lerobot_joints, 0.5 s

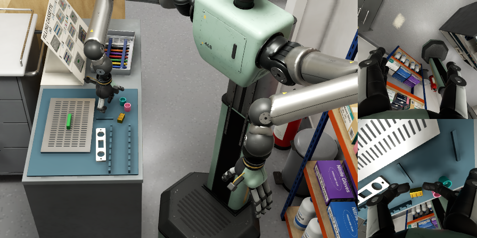R joints 56 71 -84 115 -74 -20 -77, 356 -373 64, -6 -3 -100, -89 -46 7, 24, tips 0 -24 129, 23 102 130, 0 18 130, -23 101 130. L joints -19 123 19 121 -70 25 -133, 422 398 350, 0 0 -100, 0 -100 0, 126, tips 0 76 145, 23 -74 147, 0 -74 147, -23 -74 147. Torso joints 915. Base. Camera 1143 795 1487, -50 -47 -73, -74 67 6
{"right_j1.pos": 56.0, "right_j2.pos": 71.1, "right_j3.pos": -84.3, "right_j4.pos": 114.8, "right_j5.pos": -73.6, "right_j6.pos": -19.5, "right_j7.pos": -76.5, "right_grip.pos": 19, "right_thumb_x.pos": 0.0, "right_thumb_y.pos": -24.0, "right_thumb_z.pos": 128.7, "right_index_x.pos": 23.0, "right_index_y.pos": 102.2, "right_index_z.pos": 129.5, "right_middle_x.pos": 0.0, "right_middle_y.pos": 17.8, "right_middle_z.pos": 129.6, "right_ring_x.pos": -23.0, "right_ring_y.pos": 101.0, "right_ring_z.pos": 130.0, "left_j1.pos": -19.2, "left_j2.pos": 123.4, "left_j3.pos": 19.4, "left_j4.pos": 120.9, "left_j5.pos": -70.1, "left_j6.pos": 24.8, "left_j7.pos": -133.4, "left_grip.pos": 100, "left_thumb_x.pos": 0.0, "left_thumb_y.pos": 75.7, "left_thumb_z.pos": 144.9, "left_index_x.pos": 23.0, "left_index_y.pos": -74.1, "left_index_z.pos": 146.5, "left_middle_x.pos": 0.0, "left_middle_y.pos": -74.1, "left_middle_z.pos": 146.5, "left_ring_x.pos": -23.0, "left_ring_y.pos": -74.1, "left_ring_z.pos": 146.5, "t1.pos": 914.8, "forward.pos": 0.0, "left.pos": 0.0, "turn_left.pos": 0.0}

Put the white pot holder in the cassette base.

{"right_j1.pos": 68.9, "right_j2.pos": 55.0, "right_j3.pos": -95.3, "right_j4.pos": 105.7, "right_j5.pos": -75.1, "right_j6.pos": -17.7, "right_j7.pos": -86.2, "right_grip.pos": 19, "right_thumb_x.pos": 0.0, "right_thumb_y.pos": -21.9, "right_thumb_z.pos": 129.3, "right_index_x.pos": 23.0, "right_index_y.pos": 102.9, "right_index_z.pos": 128.5, "right_middle_x.pos": 0.0, "right_middle_y.pos": 19.9, "right_middle_z.pos": 130.7, "right_ring_x.pos": -23.0, "right_ring_y.pos": 102.0, "right_ring_z.pos": 129.0, "left_j1.pos": -19.0, "left_j2.pos": 123.3, "left_j3.pos": 19.3, "left_j4.pos": 120.9, "left_j5.pos": -70.2, "left_j6.pos": 25.0, "left_j7.pos": -133.4, "left_grip.pos": 100, "left_thumb_x.pos": 0.0, "left_thumb_y.pos": 75.8, "left_thumb_z.pos": 144.9, "left_index_x.pos": 23.0, "left_index_y.pos": -74.1, "left_index_z.pos": 146.5, "left_middle_x.pos": 0.0, "left_middle_y.pos": -74.1, "left_middle_z.pos": 146.5, "left_ring_x.pos": -23.0, "left_ring_y.pos": -74.1, "left_ring_z.pos": 146.5, "t1.pos": 914.0, "forward.pos": 0.0, "left.pos": 0.0, "turn_left.pos": 0.0}
